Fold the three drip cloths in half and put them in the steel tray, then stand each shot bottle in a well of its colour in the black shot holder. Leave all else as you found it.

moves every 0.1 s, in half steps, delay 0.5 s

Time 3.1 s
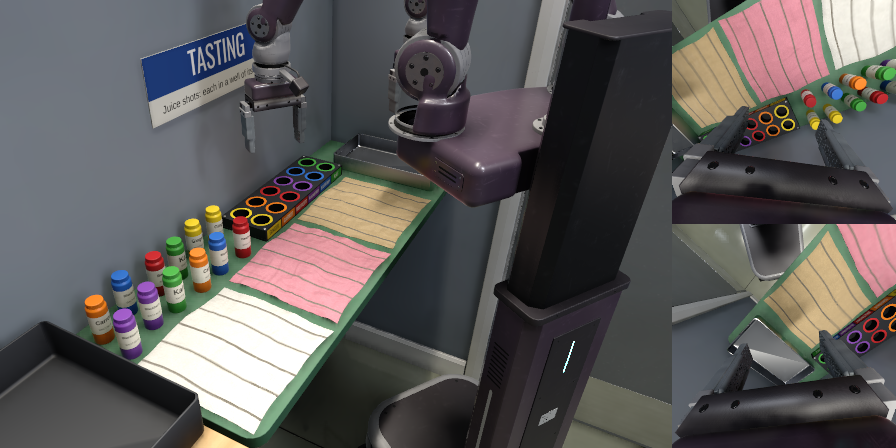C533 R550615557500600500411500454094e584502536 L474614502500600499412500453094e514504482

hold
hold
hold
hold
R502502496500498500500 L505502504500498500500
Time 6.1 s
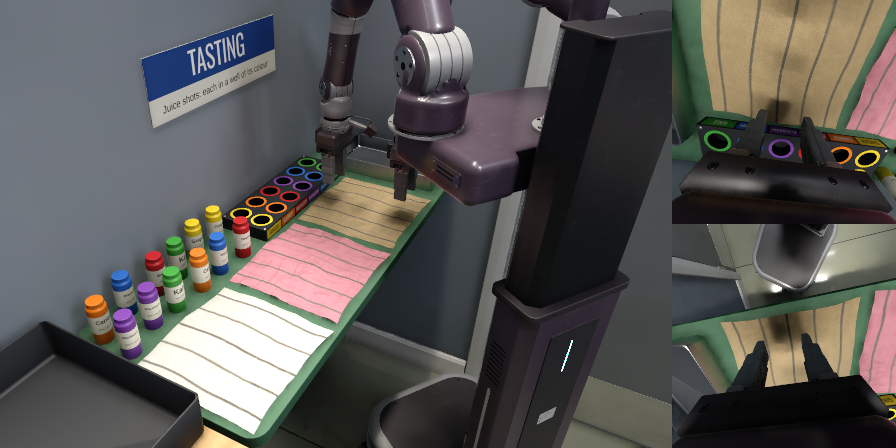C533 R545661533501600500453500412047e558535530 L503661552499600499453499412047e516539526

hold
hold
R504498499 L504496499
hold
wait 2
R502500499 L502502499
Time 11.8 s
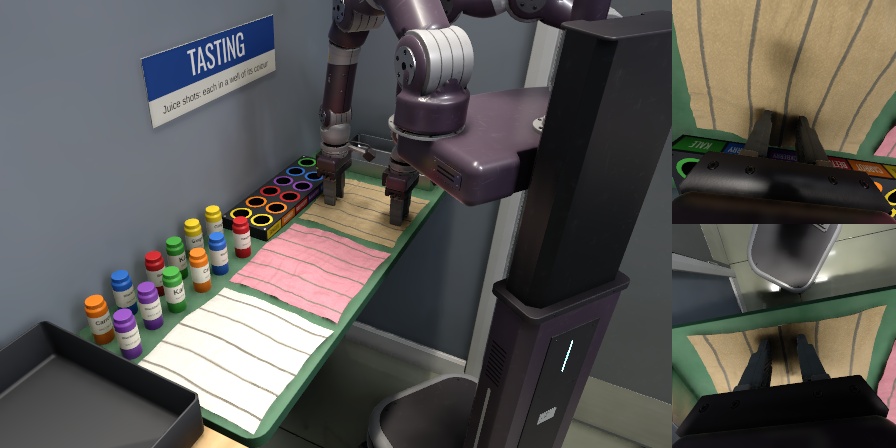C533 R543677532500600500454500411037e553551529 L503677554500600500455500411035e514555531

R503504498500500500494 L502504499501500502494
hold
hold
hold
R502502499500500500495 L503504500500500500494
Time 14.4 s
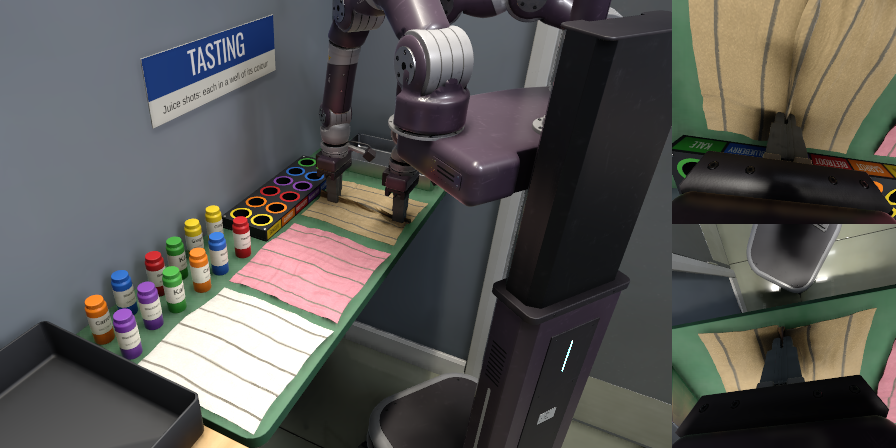C533 R543677532500600500454500411002e553551529 L503677554500600500454500411003e514555532

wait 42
R503498500 L502500499
R503494500 L502494499
R503484498 L502484499
R503474498 L503472498
R503464498 L503462498
R503456498 L503456500
R503454500 L503452500
R503452500 L502452499
R503452500 L502452499
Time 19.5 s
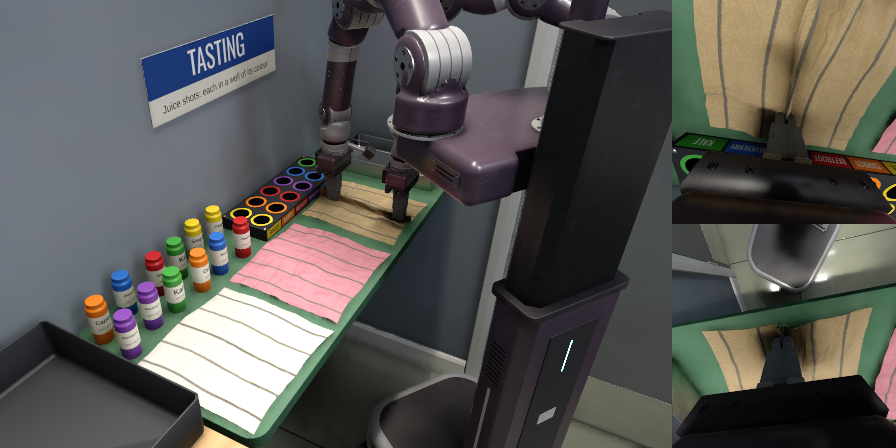C533 R543675532500600500454500411002e553550529 L503675554500600500454500411003e514554531

R502454499 L502452499500500500500
R502456499 L503456500
R503456500 L503456500
R503460500 L503458500
R501460502 L501460502
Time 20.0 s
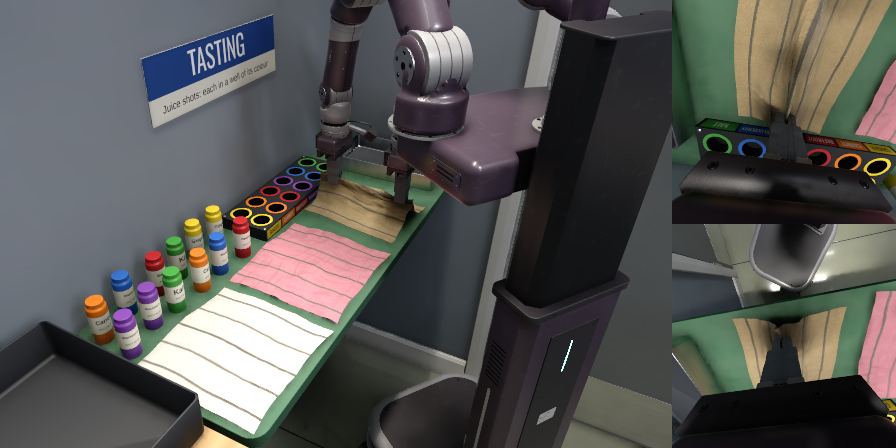C533 R543663532499600500454500411002e556539529 L503663554500600500454500411003e516543529

R505462506 L502462506
R505462514 L504462512
R507464522 L506464518
R509466528 L506464525
R510466533 L507464532
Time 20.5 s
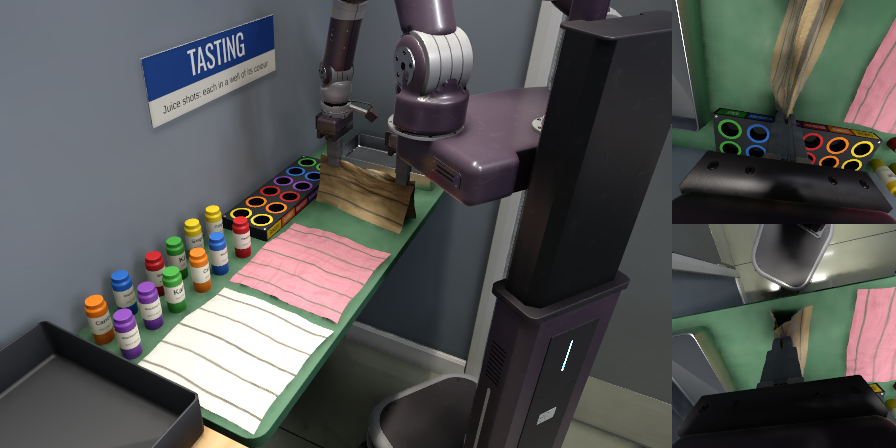C533 R543651532500600500454500411002e561528528 L503651554500600500454500411003e517533525

R509468538 L508468537
R510470540 L508472537
R509474538 L506474535
R508478534 L508478531
R508484527 L506482525
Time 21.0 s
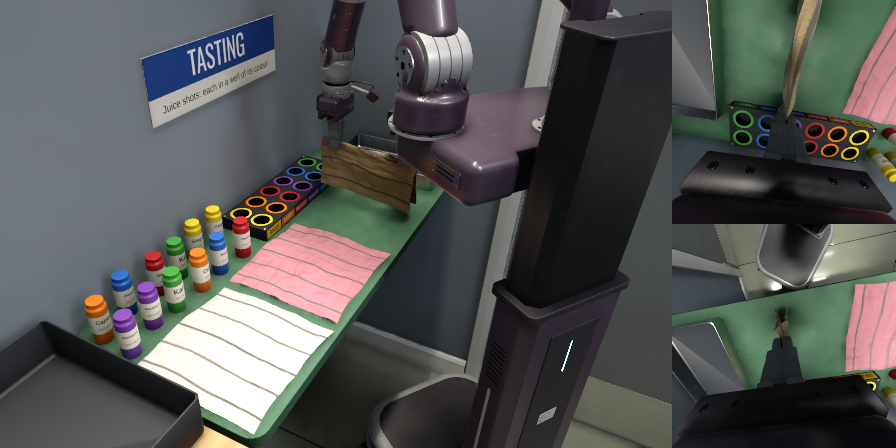C533 R544641537499600500454499411002e567519531 L504641559500600500454500411003e520527523

R506490518 L504488515
R504492509 L502492509
L502496503
R502498499
hold
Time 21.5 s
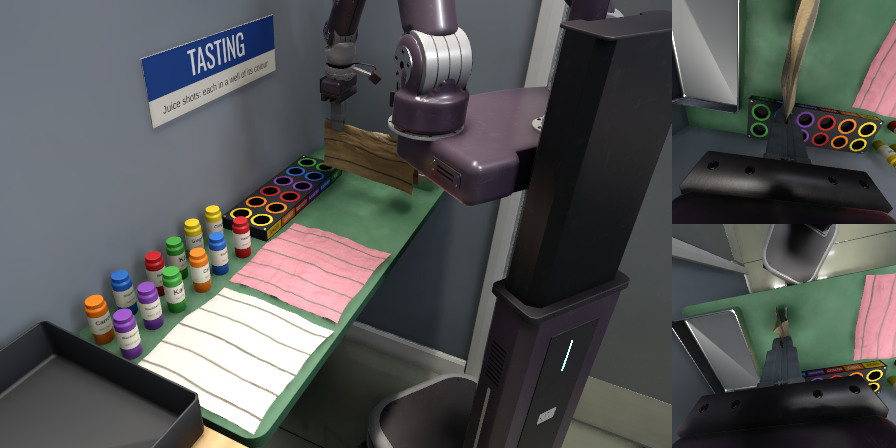C533 R546634548500600499454499411002e572514536 L505634569500600500454500411003e522525525

hold
hold
hold
hold
hold
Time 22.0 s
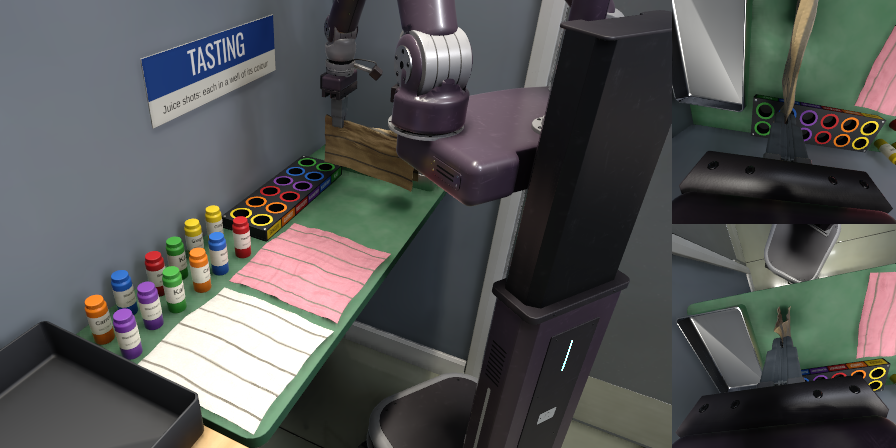C533 R547633550500600500454500411002e574513538 L505633571500600500454500411003e522525526

hold
hold
hold
hold
hold
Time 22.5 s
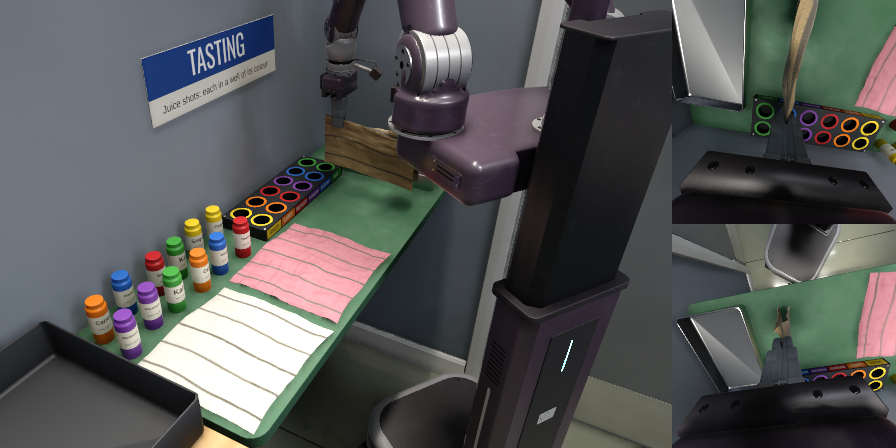C533 R547633550500600500454500411002e574513538 L505633571500600500454500411003e522525526

hold
R504498502 L504498502
R504498505502500499500 L505498506503500500500
R506498511505500496500 L507498512504500499500
R509498518508500497500 L508498517506500498500
R512498526508500497500 L511498524509500496500
R514498532509500496500 L514496532511500494500
R516498538511500494500 L516496538511500494500
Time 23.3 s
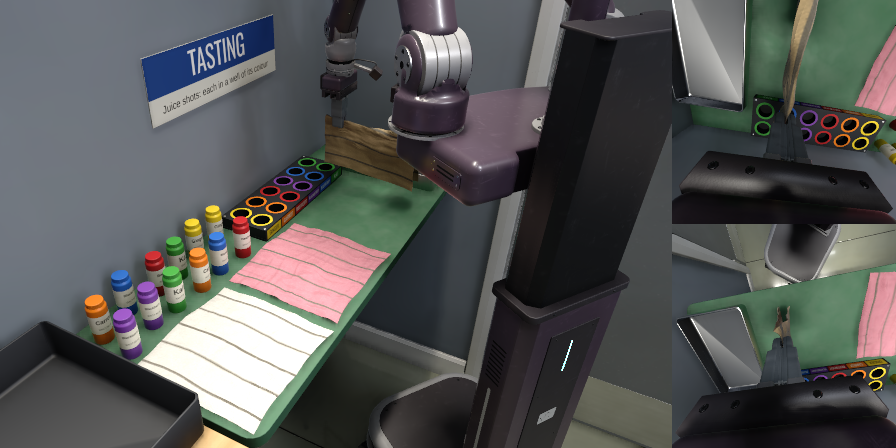C533 R547633550500600500454500411002e574513538 L505633571500600500454500411003e523525526

R518498541512500493500 L517496542512500493500
R521498544515500494500 L518498544514500492500
R521496544515500494500 L518498544515500494500
R521496544515500494500 L521496544515500494500
R521498544514500492500e498506514 L522496543514500495500
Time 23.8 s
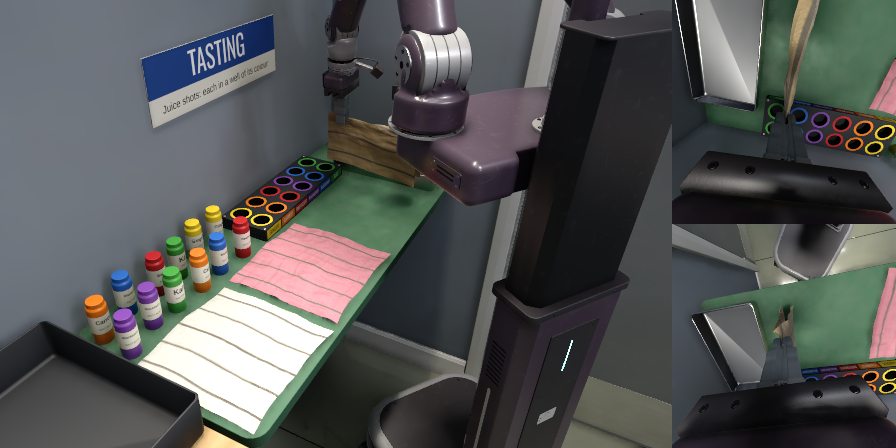C533 R549633556503600506454506411002e574513540 L508633577503600507454507411003e523526527

R521498544514500492500e498508514 L524496545514500495500
R522498543515500494500e501506512 L522498546514498492500
R525498544515500494500e502508513 L522498543514500492500
R525498544514500492500 L524498542514500495500
R526500545514500492500 L525500544514500495500
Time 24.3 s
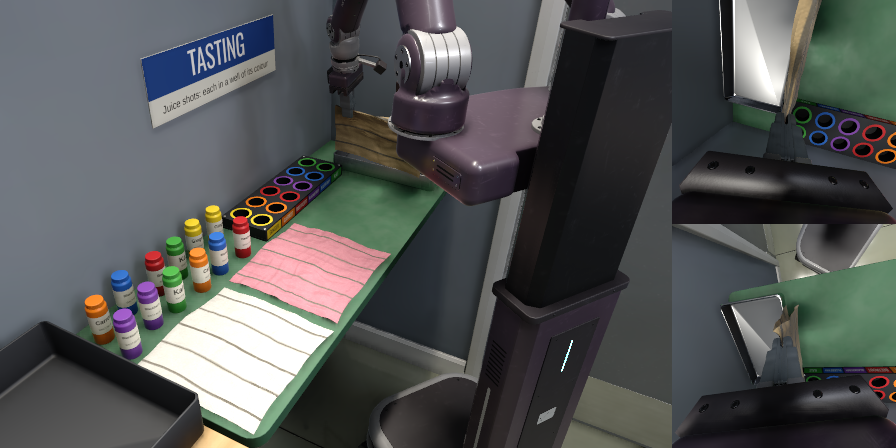C533 R554632568509598518455520413002e576514543 L512632589510598519455521413003e523529530

R526502545515500494500 L525502544514500492500
R525504544515500494500 L524504545514500492500
R525508544514500492500 L522508543514500495500
R523510540512498493500 L521508542514500495500
R523510538512500493500 L522510539512500493500
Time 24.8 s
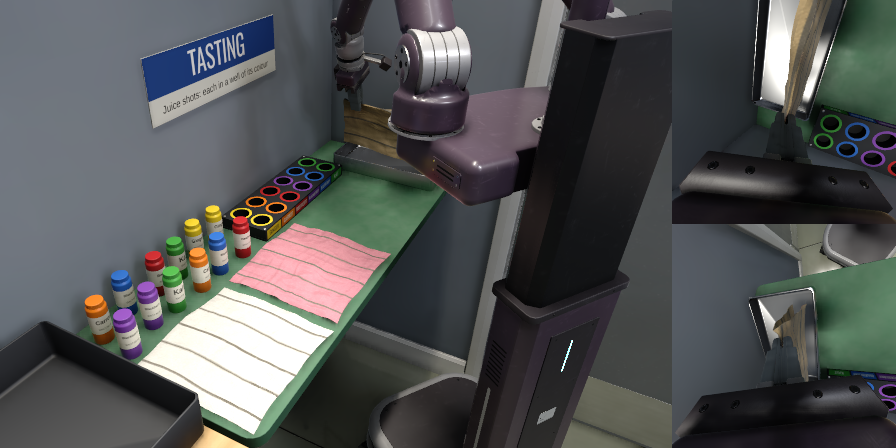C533 R560632581515594530457533416002e576516547 L519632602515594530457534416003e525533533

R521514534512500493500 L520514533512500493500
R518520531514500495500 L517518530514498495500
R516526525514500495500 L515526526512498496500
R516534521511500494500 L514534522511500494500
R510534517 L510532517
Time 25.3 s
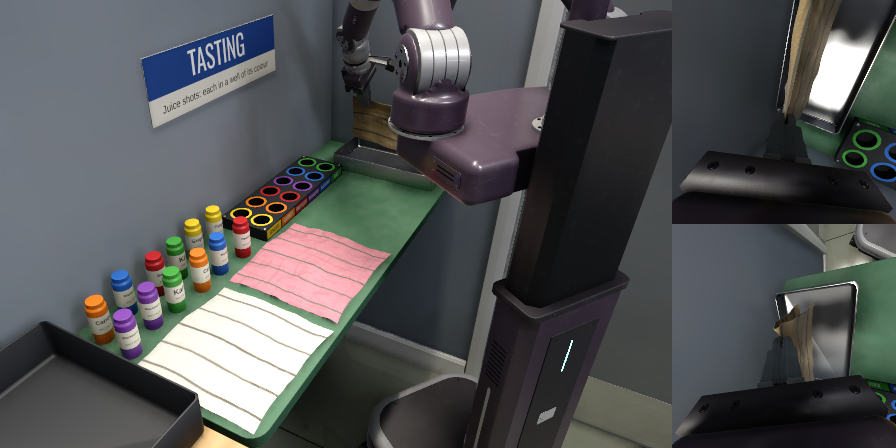C533 R566634594521589541460546421002e577521552 L525634615521589541459546421003e526541537

R510528513 L508528514
R509522508 L506522511
R506516505 L505516506
R505512504 L504510502
R503506500 L502506499
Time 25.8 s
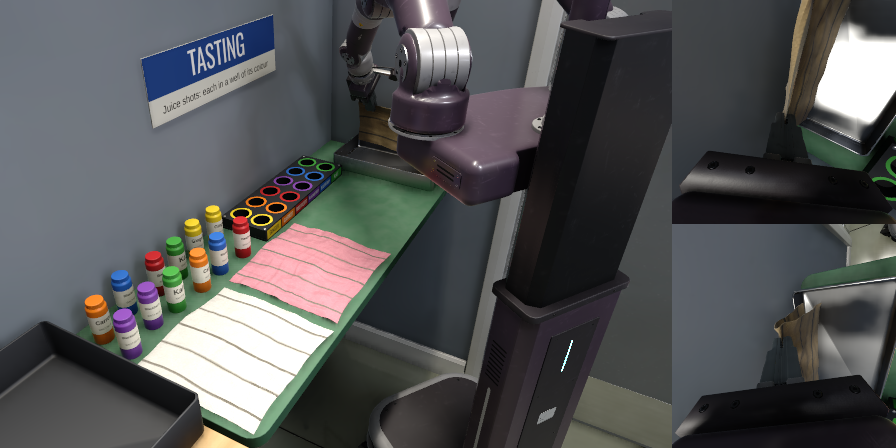C533 R571641602526583550462557427002e576530556 L530641623526583550462556427003e527552540

R502502499 L500502500
hold
hold
hold
hold
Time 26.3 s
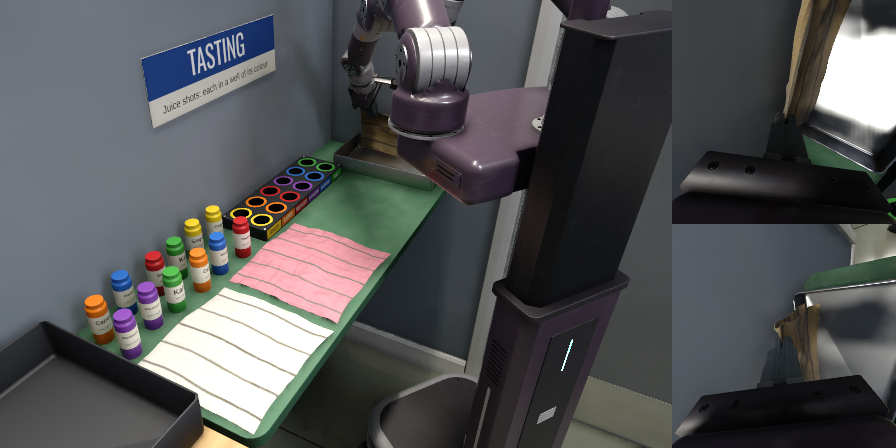C533 R572647605526582551462557427002e575536559 L531647626526582551462557427003e528559542

hold
R502498496
L499498496
hold
hold
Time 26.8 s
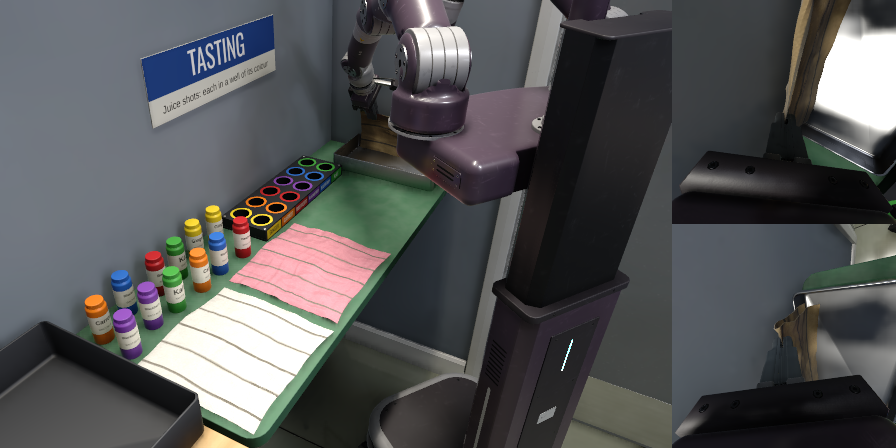C533 R572648606526582551462557427002e575536559 L531648627526582551463557427003e528559542

hold
R500500497 L500498497
R500502493 L498500494
R497504490498500501500 L496504491498500501500
R495506486 L495506486497500502500
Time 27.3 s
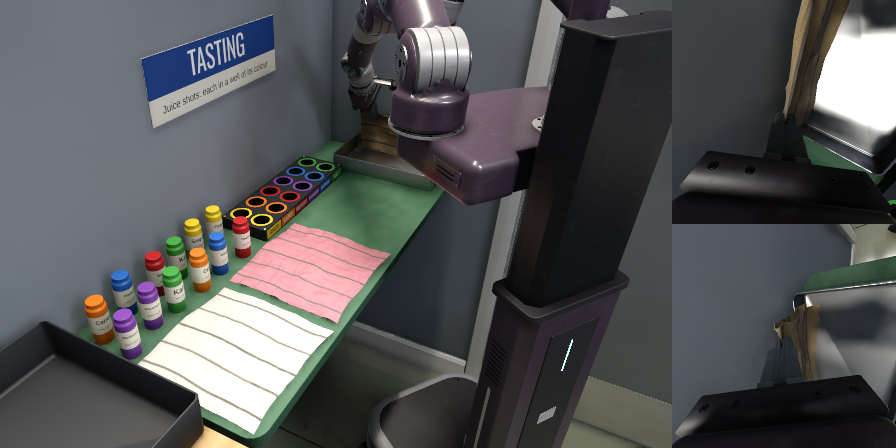C533 R572648605526582551462557427002e575536559 L531648626526582551463557427003e528559542

R494510482496500501500 L494510482497500502500
R494514479494500502500 L493514480497500502500
R493516478494500502500 L492516479495500504500
R492518479495500504500 L490518477494500505500
R490520477495500504500 L489518478495500504500
